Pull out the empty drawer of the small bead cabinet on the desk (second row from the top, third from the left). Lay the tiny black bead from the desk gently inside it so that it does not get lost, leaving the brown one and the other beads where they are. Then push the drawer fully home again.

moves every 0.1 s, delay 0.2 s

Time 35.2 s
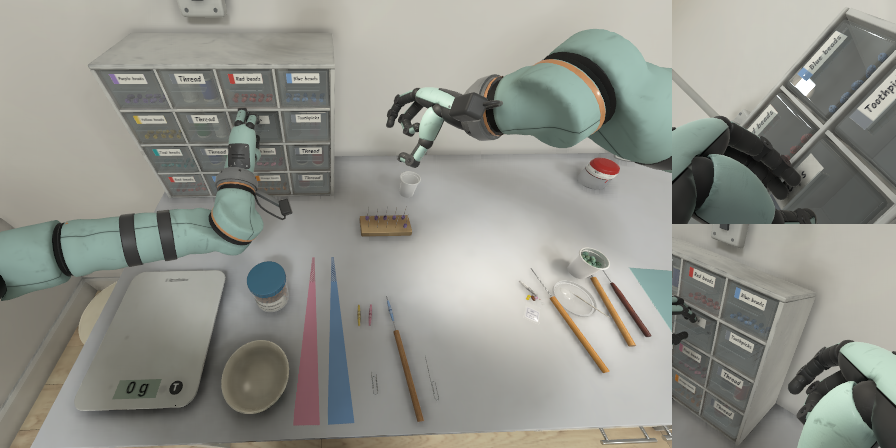C550 R518560335448585510483478596035t513507593i513572594m505537562e609539272 L460574368498527596500596473018t513476604i518445605m503445605e399564280

L500500502i500499501
Li500498501
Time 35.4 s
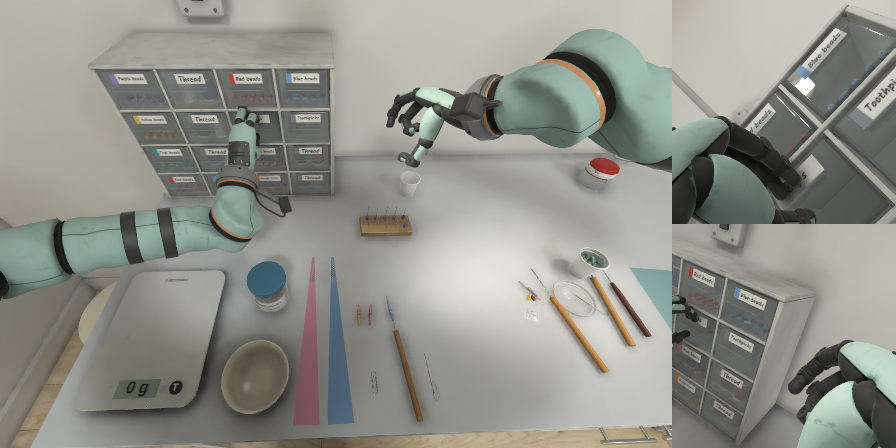C550 R518560335448585510483478596035t513507593i513572594m505537562e609539273 L460574368498527596500596473017t513476604i518447604m503446605e400564281

hold
Li500497501m501498500
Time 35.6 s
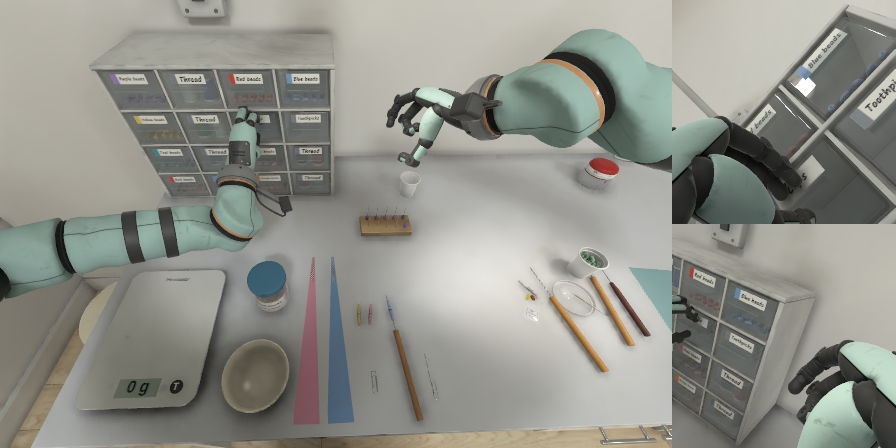C550 R518560336448585510483478596035t513507593i513572594m505537562e609539273 L460574368498527596500596473017t513476604i518447605m503446605e400564281

Lm501498501
Li501496502
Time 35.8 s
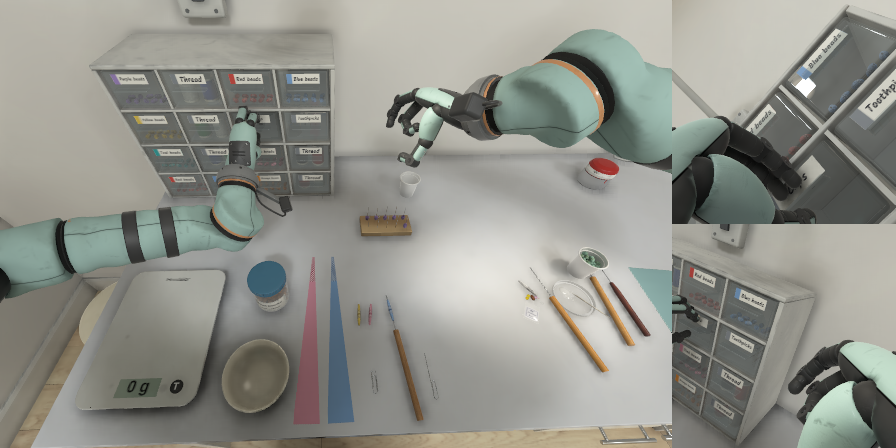C550 R518560336448585510483478596035t513507593i513572594m505537562e609539273 L460574368498527596500596473017t513476604i517447605m503446605e400564281

R499499500
R499499501
